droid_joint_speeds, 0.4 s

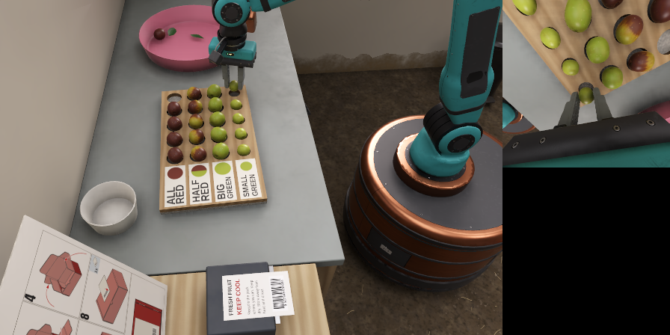R joints -4 10 99 0 71 106, 743 50 53, 0 0 -100, 98 -21 0, 26. Camera 703 902 721, -1 -64 -77, -100 1 0

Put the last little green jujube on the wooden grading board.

[0.00, 0.01, 0.03, 0.00, -0.04, 0.00, 0.79]
